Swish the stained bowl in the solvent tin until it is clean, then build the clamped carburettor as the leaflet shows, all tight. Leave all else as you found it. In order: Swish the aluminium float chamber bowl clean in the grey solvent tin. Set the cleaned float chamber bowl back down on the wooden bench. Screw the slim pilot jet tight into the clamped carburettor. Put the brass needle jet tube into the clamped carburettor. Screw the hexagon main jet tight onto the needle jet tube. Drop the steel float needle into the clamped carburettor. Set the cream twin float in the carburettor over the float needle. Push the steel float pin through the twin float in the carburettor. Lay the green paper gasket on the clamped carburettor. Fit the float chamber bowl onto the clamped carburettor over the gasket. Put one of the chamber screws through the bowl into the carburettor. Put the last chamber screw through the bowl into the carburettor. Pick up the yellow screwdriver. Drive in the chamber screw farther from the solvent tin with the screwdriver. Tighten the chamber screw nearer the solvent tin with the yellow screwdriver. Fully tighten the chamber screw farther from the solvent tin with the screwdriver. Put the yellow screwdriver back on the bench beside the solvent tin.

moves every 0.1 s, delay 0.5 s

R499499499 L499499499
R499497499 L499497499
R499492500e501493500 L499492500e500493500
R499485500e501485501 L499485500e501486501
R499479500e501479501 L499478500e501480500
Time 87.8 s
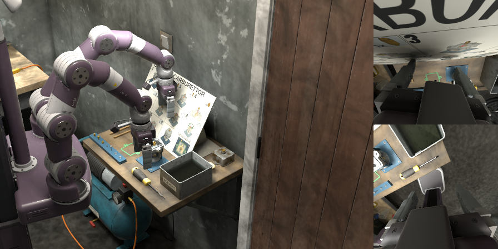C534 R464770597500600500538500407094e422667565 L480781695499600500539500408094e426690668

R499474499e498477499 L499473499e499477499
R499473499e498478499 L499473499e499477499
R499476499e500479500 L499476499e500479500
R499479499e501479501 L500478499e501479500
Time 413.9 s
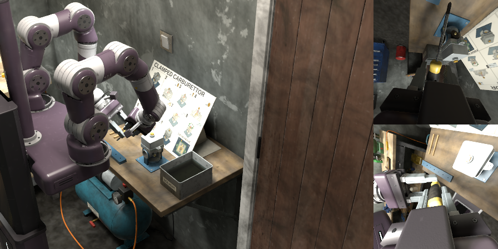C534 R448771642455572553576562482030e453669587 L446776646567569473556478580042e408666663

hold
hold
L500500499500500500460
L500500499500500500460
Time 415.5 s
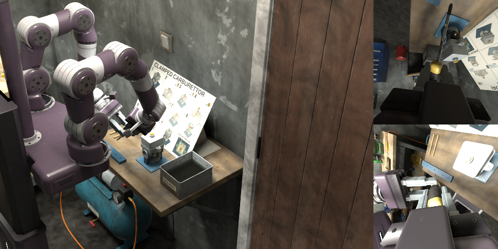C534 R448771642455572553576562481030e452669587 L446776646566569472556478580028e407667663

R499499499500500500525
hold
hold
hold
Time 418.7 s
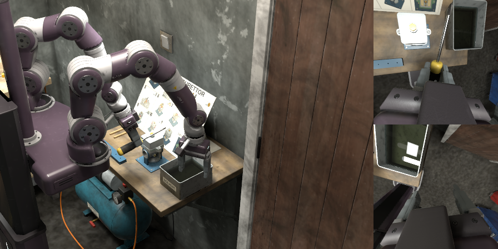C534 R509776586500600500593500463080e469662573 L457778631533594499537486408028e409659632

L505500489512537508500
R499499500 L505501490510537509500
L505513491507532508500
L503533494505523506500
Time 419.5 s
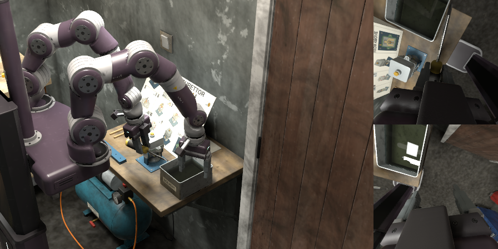C534 R509776586500600500593500463080e469662573 L463779622513599507435514425028e423659624

L498526499
L499520499
L499515500
L498514501
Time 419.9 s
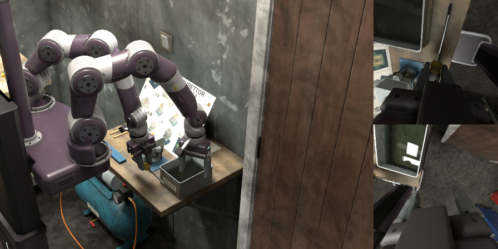C534 R509776586500600500593500463080e469662573 L463799621510599508422513438028e433674621

L499510501
L499505500
hold
hold
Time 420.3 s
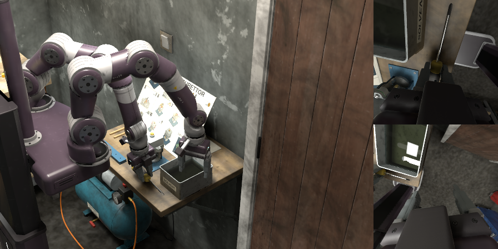C534 R509776586500600500593500463080e469662573 L463810621510599509423513438028e435686620

hold
hold
hold
R497499501 L499498501
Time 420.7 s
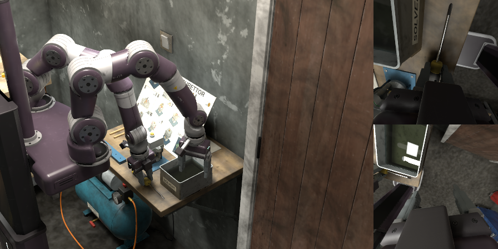C534 R509776586500600500593500463080e469662573 L463814621510599509423513438028e435691620

hold
hold
hold
L498500500
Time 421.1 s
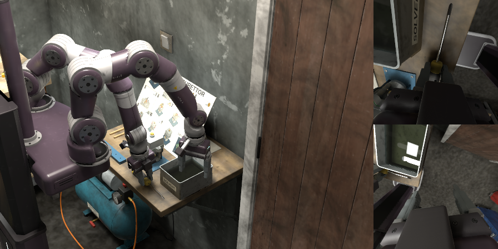C534 R509776586500600500593500463080e469662573 L463814621510599509423513438028e435691620

L498502500
L498502500
L499501500
L499499500
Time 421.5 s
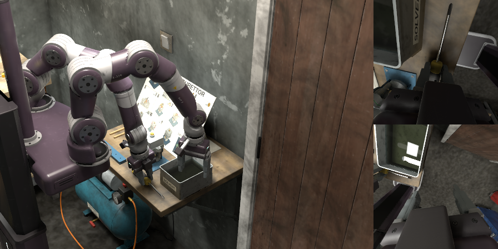C534 R508776586500600500593500463080e469662574 L463814621510599509423513438028e435691620

hold
hold
hold
hold
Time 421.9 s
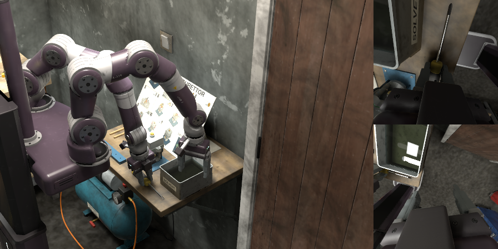C534 R508776586500600500593500463080e469662574 L463815621510599509423513438028e435692620

hold
L499499500500500500518
hold
hold
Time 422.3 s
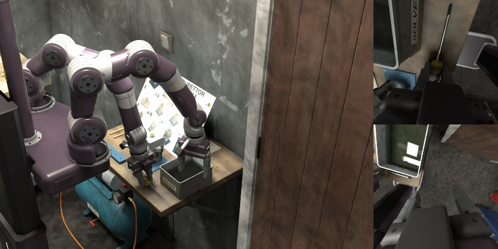C534 R509776586500600500593500463080e469662574 L463815621510599509423513438028e435692620

L498492501
L498481501500499499527
L498468500499499500500
L498458499498500502507
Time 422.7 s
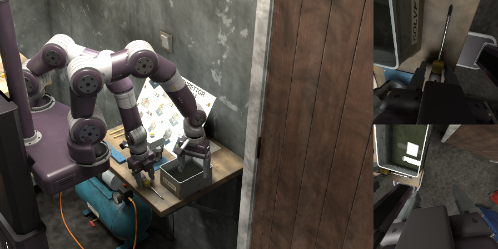C534 R508776586500600500593500463080e469662574 L463815621510599509423513438046e435692620

L498452500497500504500
L497449500497500505500
L497448500497500505500
L497449499496500505500
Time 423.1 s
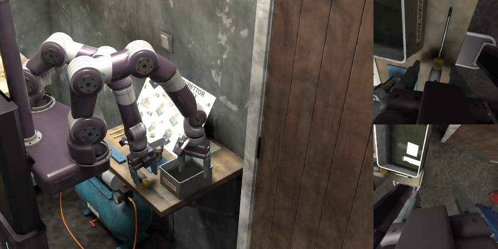C534 R509776586500600500593500463080e469662574 L463809621511599509423514437073e434688620

L497456499497500504500
L498465499497500504500
L498479499
L499491500
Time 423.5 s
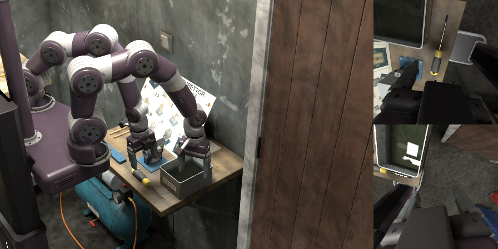C534 R509776586500600500593500463080e469662574 L463789621506600504423507437080e433670622

L499497500
hold
hold
hold
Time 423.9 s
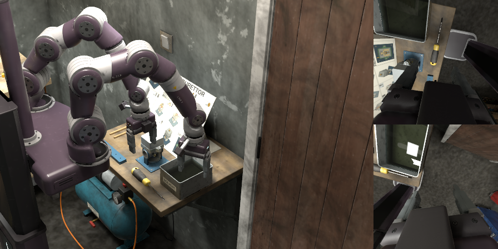C534 R508776586500600500593500463080e469662574 L462772621500600500423500437080e426657625

hold
hold
hold
hold
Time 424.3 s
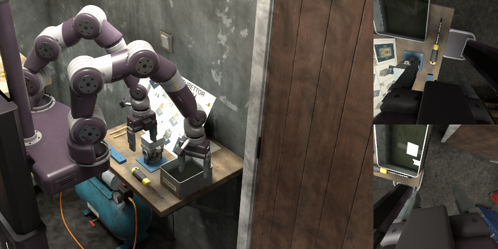C534 R509776586500600500593500463080e469662573 L462771621500600500423500437080e425655625

hold
hold
hold
hold
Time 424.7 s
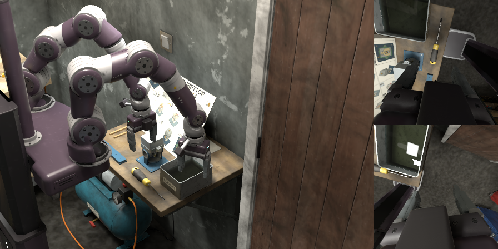C534 R509776586500600500593500463080e469662574 L462771621500600500423500437080e425655625

hold
hold
hold
hold
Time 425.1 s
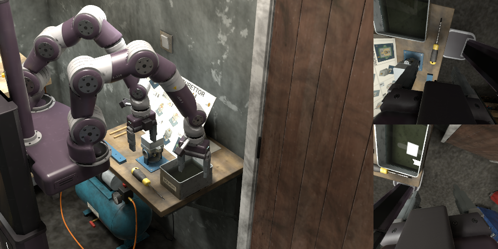C534 R508776586500600500593500463080e469662574 L462771621500600500423500437080e425655625

hold
hold
hold
hold
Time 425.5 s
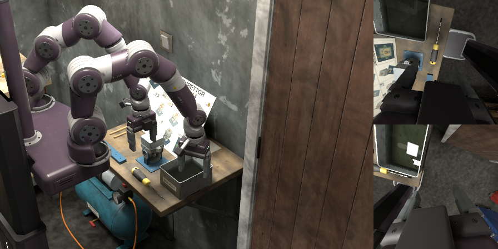C534 R508776586500600500593500463080e469662573 L462771621500600500423500437080e425655625

done
